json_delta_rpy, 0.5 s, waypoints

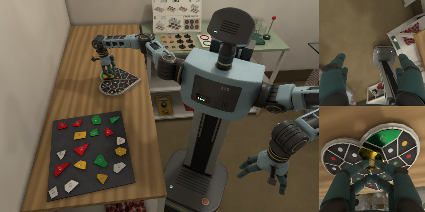R -103 -684 61, -6 22 -97, -96 -29 -1, 9, tips 19 -12 130, 19 13 130, -19 6 128, -19 -6 128. L 404 245 285, 0 0 -100, 0 -100 0, 112, tips 19 66 131, 19 -66 131, -19 -66 131, -19 66 131. Base. Camera 919 79 995, -66 -27 -70, -41 91 4

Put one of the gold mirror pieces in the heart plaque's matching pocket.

{"right": {"position": {"x": -3.7, "y": -1.2, "z": -7.9}, "rotation": {"roll": -0.2, "pitch": 0.4, "yaw": -0.6}, "grip": 0.00, "thumb": {"thumb_x": 0.0, "thumb_y": 2.9, "thumb_z": -1.0}, "index": {"index_x": 0.0, "index_y": -6.0, "index_z": -2.0}, "middle": {"middle_x": 0.0, "middle_y": 0.4, "middle_z": 0.2}, "ring": {"ring_x": 0.0, "ring_y": -1.0, "ring_z": 0.0}}, "left": {"position": {"x": 0.3, "y": 0.1, "z": 0.1}}, "base": {"forward": -0.1, "left": 0.0, "turn_left": 0.0}}
